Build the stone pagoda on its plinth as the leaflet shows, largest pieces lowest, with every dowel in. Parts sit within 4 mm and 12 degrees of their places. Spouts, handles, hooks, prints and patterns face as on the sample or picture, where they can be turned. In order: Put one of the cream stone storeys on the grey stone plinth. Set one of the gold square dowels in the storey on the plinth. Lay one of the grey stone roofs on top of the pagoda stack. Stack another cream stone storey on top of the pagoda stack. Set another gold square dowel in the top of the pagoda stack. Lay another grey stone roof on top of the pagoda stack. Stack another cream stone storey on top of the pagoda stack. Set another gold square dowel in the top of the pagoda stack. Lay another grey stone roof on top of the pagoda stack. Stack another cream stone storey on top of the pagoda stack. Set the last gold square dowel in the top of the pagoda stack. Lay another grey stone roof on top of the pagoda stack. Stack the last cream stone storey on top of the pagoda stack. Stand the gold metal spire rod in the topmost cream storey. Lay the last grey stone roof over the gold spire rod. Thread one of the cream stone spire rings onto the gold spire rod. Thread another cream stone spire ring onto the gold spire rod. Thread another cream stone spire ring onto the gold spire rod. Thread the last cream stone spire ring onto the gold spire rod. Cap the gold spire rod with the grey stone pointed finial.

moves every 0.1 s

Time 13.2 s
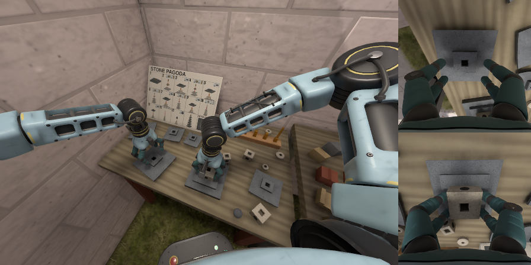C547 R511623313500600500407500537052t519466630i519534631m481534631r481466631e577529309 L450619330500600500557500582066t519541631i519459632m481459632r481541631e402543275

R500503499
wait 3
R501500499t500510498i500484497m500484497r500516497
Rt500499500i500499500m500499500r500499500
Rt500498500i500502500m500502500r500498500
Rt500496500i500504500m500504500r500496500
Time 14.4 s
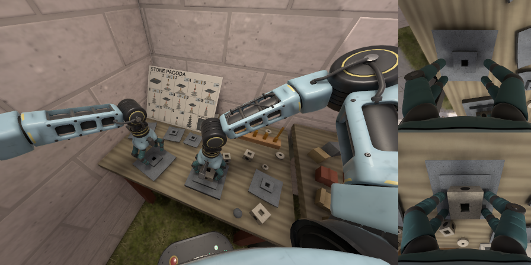C547 R511624312499600500407499537066t519459630i519541631m481541631r481459631e577530310 L450619330500600500557500582066t519541631i519459632m481459632r481541631e402543275

R500497500t500500501
R500491500
R500482500t500513500i500488500m500488500r500512500
R501471500t500512500
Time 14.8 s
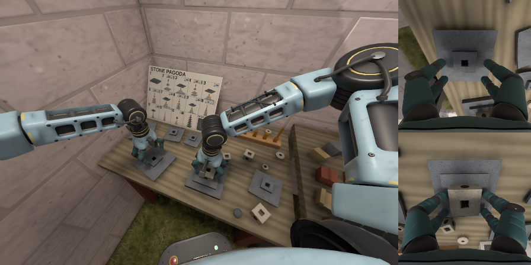C547 R511620313499600500407499537056t519465631i519537631m481537631r481463631e578529309 L450619330500600500557500582066t519541631i519459632m481459632r481541631e402543275

R504461505t500512500i500488500m500488500r500512500
R510453514t500512500i500488500m500488500r500512500
R517454527500500499500t500502500i500498500m500498500r500502500
R525461539t500506498i500490498m500490498r500510498e526499487
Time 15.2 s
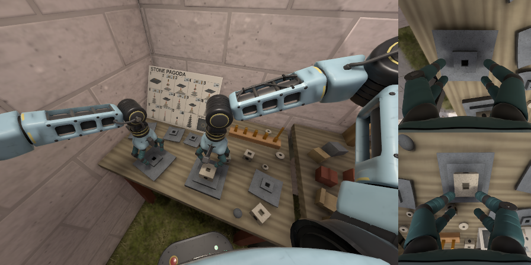C547 R514606318499600500407499537035t519475631i519526631m481526631r481474631e584524305 L450619330500600500557500582066t519541631i519459632m481459632r481541631e402543275

R531474548t500504500i500495500m500495500r500505500
R535486554
R537496556t500501500i500497500m500497500r500503500
R538502557t500509497i500485495m500485495r500515495
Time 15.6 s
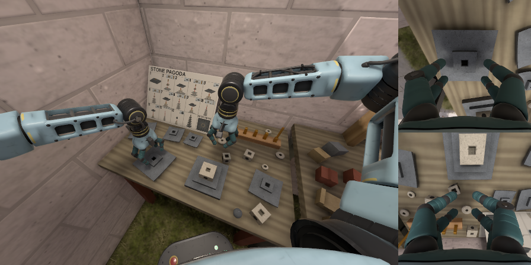C547 R525601335499600500407500537025t519480631i519521631m481520631r481480631e591527302 L450619330500600500557500582066t519541631i519459632m481459632r481541631e402543275

R538505557t500501500i500499500m500499500r500501500e502505501
R538506558t500499501e497505504
R537506558
R537506558
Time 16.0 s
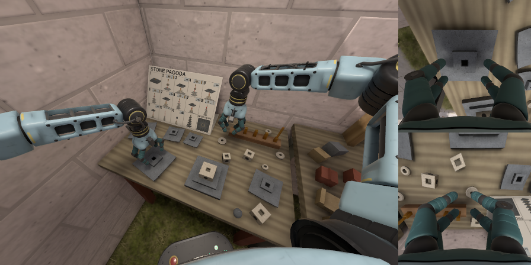C547 R537603354499600499407500537022t519480631i519519631m481519631r481481631e592529302 L450619330500600500557500582066t519541631i519459632m481459632r481541631e402543275

R537508558
R537510557
R535512552
R529515544e474511516
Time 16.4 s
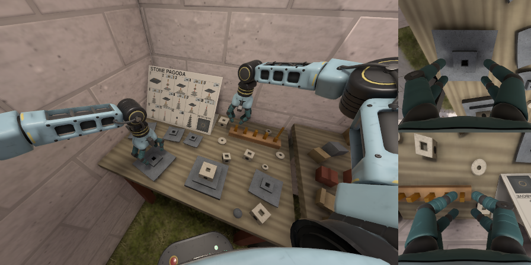C547 R547606370499600499407500537023t519480631i519520631m481520631r481480631e587533307 L450619330500600500557500582066t519541631i519459632m481459632r481541631e402542275

R521516532e473504513
R512516519e477500509
R506513509e485500506
hold
